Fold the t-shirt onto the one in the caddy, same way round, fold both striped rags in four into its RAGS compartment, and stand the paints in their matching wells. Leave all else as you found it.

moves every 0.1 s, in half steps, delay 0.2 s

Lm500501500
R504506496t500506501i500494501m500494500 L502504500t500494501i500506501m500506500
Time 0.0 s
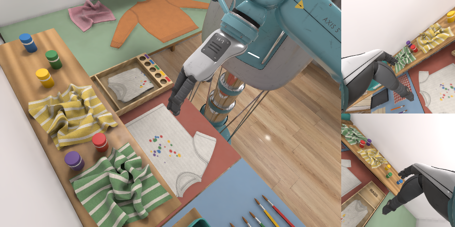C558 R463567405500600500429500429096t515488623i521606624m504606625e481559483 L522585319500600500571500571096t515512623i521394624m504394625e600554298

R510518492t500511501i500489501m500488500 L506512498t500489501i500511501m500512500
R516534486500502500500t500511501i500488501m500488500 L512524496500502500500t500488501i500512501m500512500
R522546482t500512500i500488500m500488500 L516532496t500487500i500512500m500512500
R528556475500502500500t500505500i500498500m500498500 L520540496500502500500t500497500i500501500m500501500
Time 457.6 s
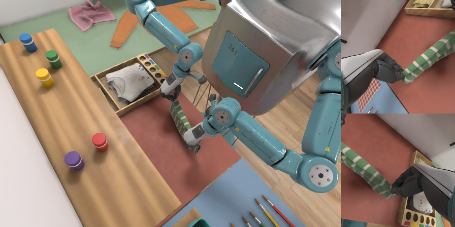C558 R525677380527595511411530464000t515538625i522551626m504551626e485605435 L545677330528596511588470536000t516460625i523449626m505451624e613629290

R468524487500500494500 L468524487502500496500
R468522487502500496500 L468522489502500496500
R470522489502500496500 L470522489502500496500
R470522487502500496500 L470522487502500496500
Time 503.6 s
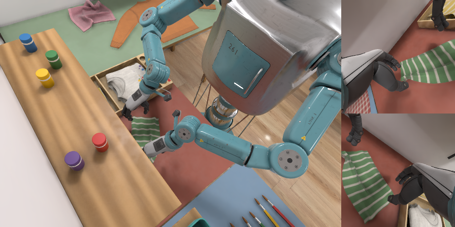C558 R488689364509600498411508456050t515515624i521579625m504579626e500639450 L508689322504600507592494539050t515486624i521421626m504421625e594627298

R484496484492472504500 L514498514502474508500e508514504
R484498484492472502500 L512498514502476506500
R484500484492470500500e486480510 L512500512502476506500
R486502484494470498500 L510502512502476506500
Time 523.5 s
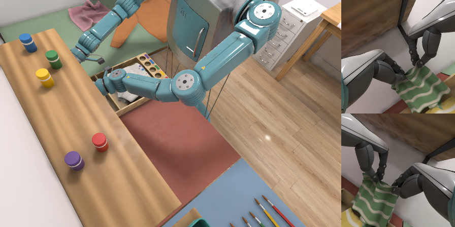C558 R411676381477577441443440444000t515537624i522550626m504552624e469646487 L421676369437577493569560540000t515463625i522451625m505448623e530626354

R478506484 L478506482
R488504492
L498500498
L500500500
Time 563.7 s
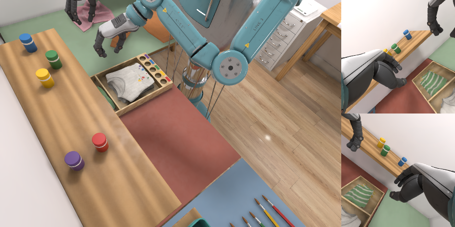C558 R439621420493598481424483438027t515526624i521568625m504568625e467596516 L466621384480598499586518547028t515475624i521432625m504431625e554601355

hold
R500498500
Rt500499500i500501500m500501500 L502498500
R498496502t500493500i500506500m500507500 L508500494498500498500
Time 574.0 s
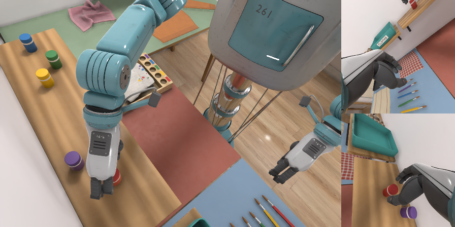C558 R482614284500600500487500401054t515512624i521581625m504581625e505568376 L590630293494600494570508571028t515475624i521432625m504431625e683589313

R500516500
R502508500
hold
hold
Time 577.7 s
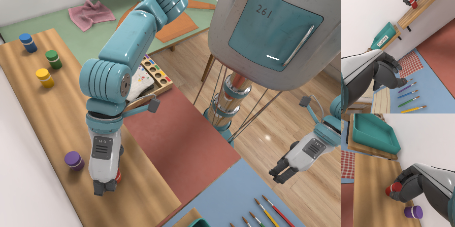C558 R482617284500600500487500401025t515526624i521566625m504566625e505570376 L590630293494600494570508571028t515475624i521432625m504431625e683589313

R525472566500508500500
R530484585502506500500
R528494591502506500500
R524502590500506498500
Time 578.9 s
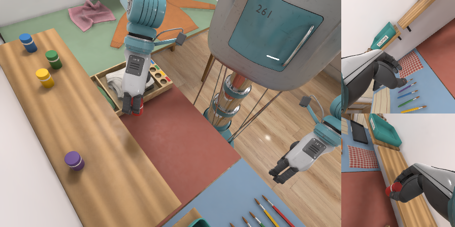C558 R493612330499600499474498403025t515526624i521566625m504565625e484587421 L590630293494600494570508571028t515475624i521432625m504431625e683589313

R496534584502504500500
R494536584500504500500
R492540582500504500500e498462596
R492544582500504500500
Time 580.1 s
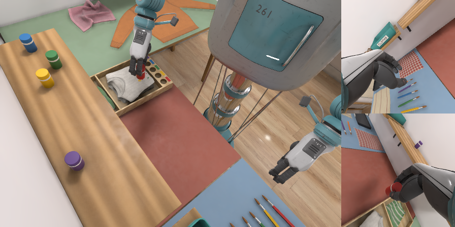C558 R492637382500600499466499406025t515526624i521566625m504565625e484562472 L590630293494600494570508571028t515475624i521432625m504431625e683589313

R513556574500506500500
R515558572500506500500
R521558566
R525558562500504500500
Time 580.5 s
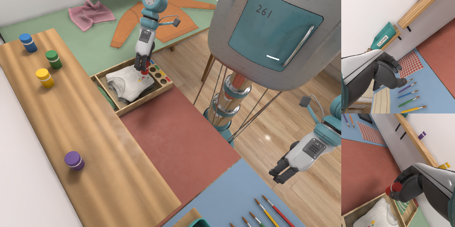C558 R495649398500600499462499407025t515526624i521566625m504565625e484555474 L590630293494600494570508571028t515475624i521432625m504431625e683589313

R531558555500506500500
R539560549500506500500
R549560543500506502500
R555560539500508500500
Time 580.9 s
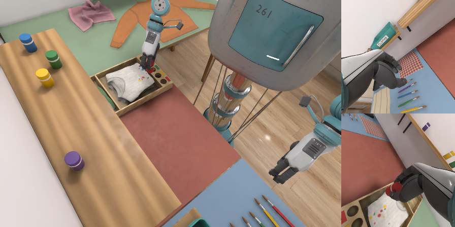C558 R500661411500600499459499409025t515526624i521566625m504565625e486559476 L590630293494600494570508571028t515475624i521432625m504431625e683589313

R555562533500508500500
R549564527500506500500
R536566519
R524566512e534556501
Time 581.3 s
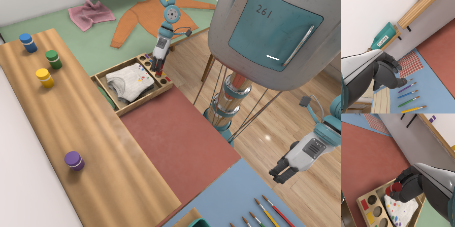C558 R511675419499600499454499411025t515526624i521566625m504565625e493572480 L590630293494600494570508571028t515475624i521432625m504431625e683589313

R512556506
R502538500
R500520500
hold
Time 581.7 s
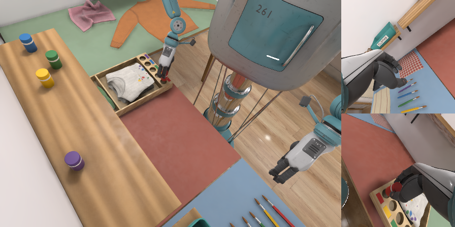C558 R517688422499600499453499412025t515526624i521566625m504565625e500584482 L590630293494600494570508571028t515475624i521432625m504431625e683590313

hold
hold
R498500500
R496504500
R496508500
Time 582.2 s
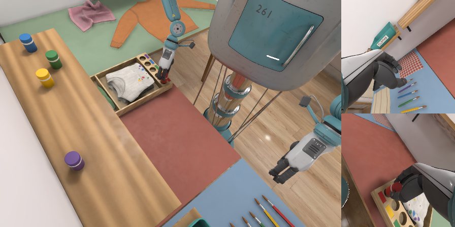C558 R517691422499600499453499412025t515526624i521566625m504565625e501586481 L590630293494600494570508571028t515475624i521432625m504431625e683589313

R498510500
R500510500
R500510500
R500512498
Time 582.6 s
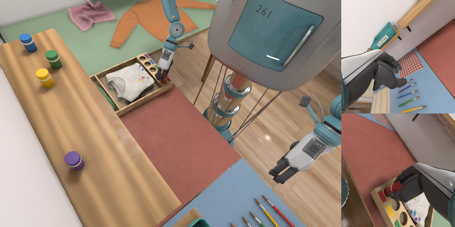C558 R516692423499600499453499412025t515526624i521565625m504565625e502587481 L590630293494600494570508571028t515475624i521432625m504431625e683590313

R500512498
R500512500
R498512500
R498512500
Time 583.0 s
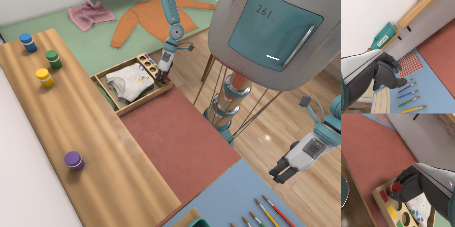C558 R516695422500600499453499412025t515526624i521565625m504565625e503589481 L590630293494600494570508571028t515475624i521432625m504431625e683590313

R500510500
R500508500
R500500500
Rt502516496m501496499
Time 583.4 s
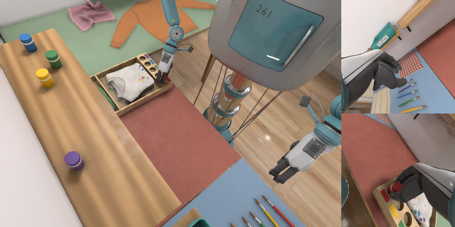C558 R516697422499600499453499412025t515525624i521565625m504565625e504590481 L590630293494600494570508571028t515475624i521432625m504431625e683589313

hold
hold
hold
hold
Rt501508498i499495498m500498499
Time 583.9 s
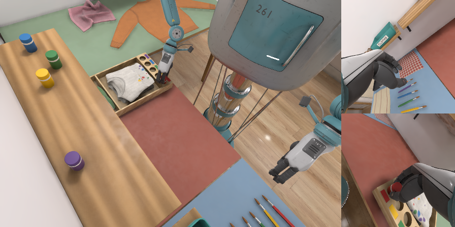C558 R516697422499600499453499412026t515525624i521565625m504565625e504590481 L590630293494600494570508571028t515475624i521432625m504431625e683590313

Rt499500500i500500501m499500500
Rt500499500i500501500m500501500
Rt500499500i500501500m500502500
Rt500498500i500502499m501503500
Rt500498500i500503500m500503500
Rt500492500i500510500m500509500
Rt500493500m500509500
Rt500496500
Rt500499500
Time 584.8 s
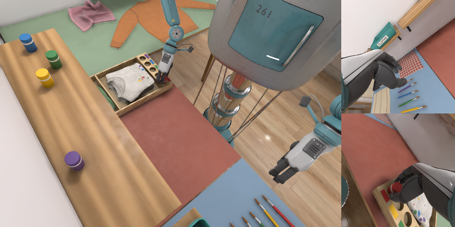C558 R516697422499600499453499412035t515521624i521571625m504571625e504590481 L590630293494600494570508571028t515475624i521432625m504431625e683590313

hold
hold
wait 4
R498484502
R498468500
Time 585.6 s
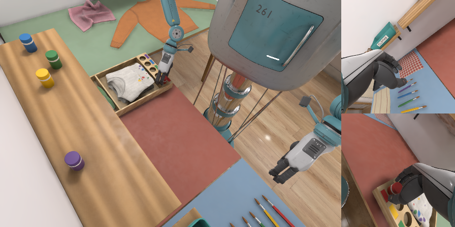C558 R516697422499600499453499412046t515516624i521577625m504577625e504590481 L590630293494600494570508571028t515475624i521432625m504431625e683590313

R498450498
R494436494
R488426488498498502500
R480422482498496502500
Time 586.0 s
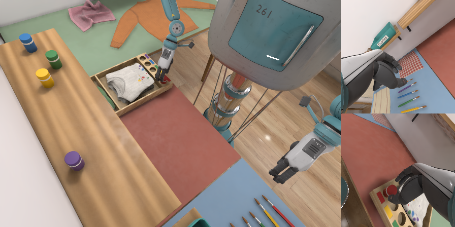C558 R516690422499600499453499412046t515516624i521577625m504577625e501586482 L590630293494600494570508571028t515475624i521432625m504431625e683590313

R469424473498492502500
R463428465498490502500
R457432459498488502500
R455434457498488502500
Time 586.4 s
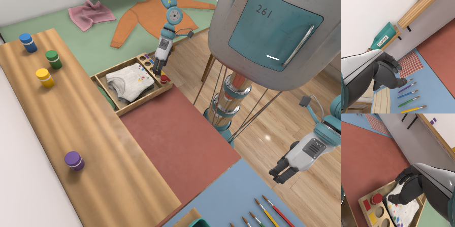C558 R511672418498600498457497410046t515516624i521577625m504577625e493573481 L590630293494600494570508571028t515475624i521432625m504431625e683590313

R455434455498490504500
R455434455498490504500
R459436453498490502500
R463436451498492502500
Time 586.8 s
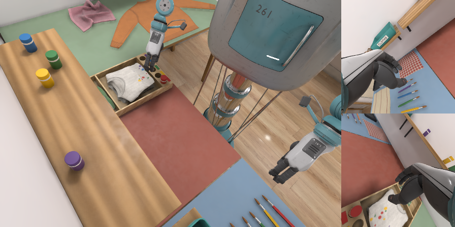C558 R501658408496600497465495407046t515516624i521577625m504577625e486560476 L590630293495600494570508571028t515475624i521432625m504431625e683590313

R469436447498494502500
R473436443498494502500
R477436438498494502500
R477438436498494500500
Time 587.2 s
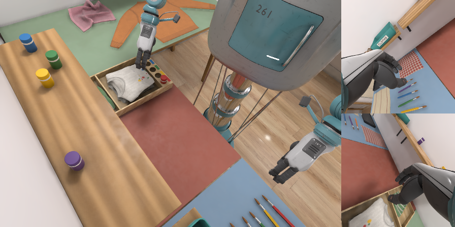C558 R493644397495600495470494405046t515516624i521577625m504577625e483549473 L590630293494600494570508571028t515475624i521432625m504431625e683590313

R479442432498494500500
R479444430498494502500
R479448430498494502500
R479450430498492502500
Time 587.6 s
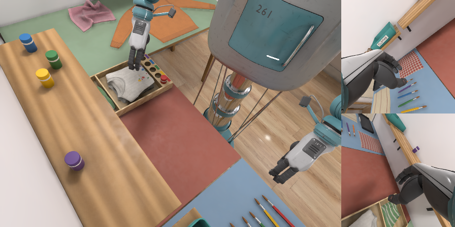C558 R489631383494600494475492404046t515516624i521577625m504577625e482548471 L590630293494600494570508571028t515475624i521432625m504431625e683590313

R481456430498492502500
R481458426498492502500
R480460424500492502500
R478458422498490502500
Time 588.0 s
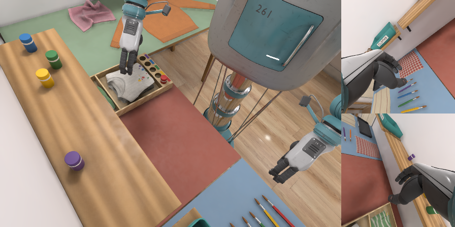C558 R484620368493599492479491403046t515516624i521577625m504577625e485570469 L590630293495600494570508571028t515475624i521432625m504431625e683590313

R478460420498492504500
R478462418498492504500
R478466416498492502500
R476470416498492502500
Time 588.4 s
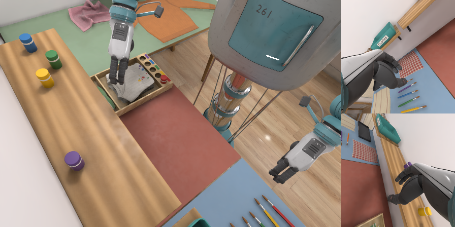C558 R480612351492599491486490401046t515516624i521577625m504577625e483583452 L590630293495600494570508571028t515475624i521432625m504431625e683590313

R476476416498494504500
R476482416496492504500
R474490416496490504500
R470496419496490502500
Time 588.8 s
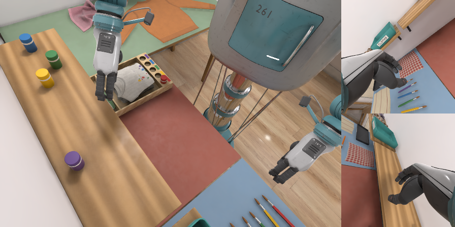C558 R475606333491599490492489401046t515516624i521577625m504577625e482585432 L590630293495600494570508571028t515475624i521432625m504431625e683590313

R468498417496490504500
R468500417496488504500
R468500417496488504500
R466502419496488504500
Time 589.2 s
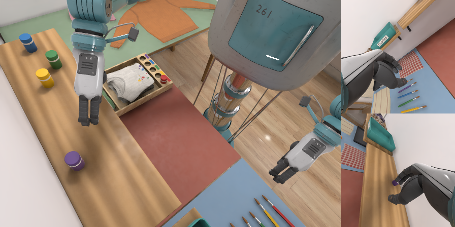C558 R468605315490599487500487401046t515516624i521577625m504577625e484583414 L590630293495600494570508571028t515475624i521432625m504431625e683590313

R469508427498492504500
R475516436498496502500
R481520452
R485518466
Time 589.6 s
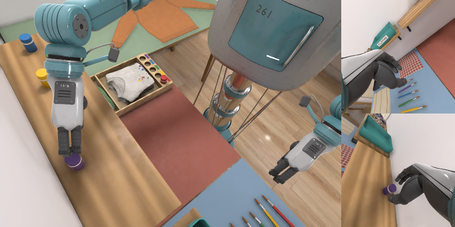C558 R462606298490598486509486401046t515516624i521577625m504577625e489575395 L590630293495600494570508571028t515475624i521432625m504431625e683590313

R490512482
hold
hold
hold
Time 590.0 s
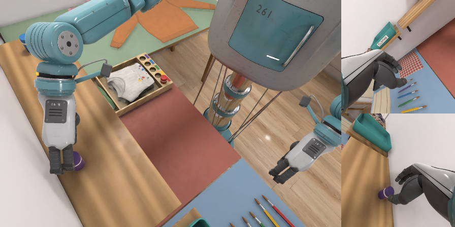C558 R460609292490598485509486401046t515516624i521577625m504577625e495568385 L590630293494600494570508571028t515475624i521432625m504431625e683590313

hold
hold
R500506500
R500512500
R500522500
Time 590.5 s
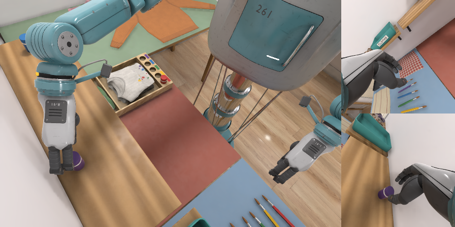C558 R459609292489598485509485401046t515516624i521577625m504577625e495568385 L590630293494600494570508571028t515475624i521432625m504431625e683590313

R500528500500500502500
R500530500
R500530500
R500524500
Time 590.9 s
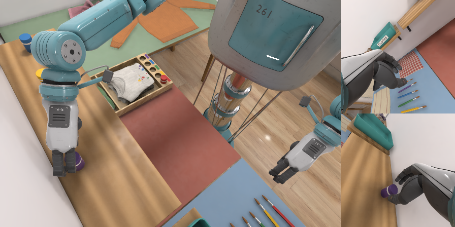C558 R459614292489598485509486401046t515516624i521577625m504577625e496570384 L590630293494600494570508571028t515475624i521432625m504431625e683590313

R502516500
hold
R500502500
hold
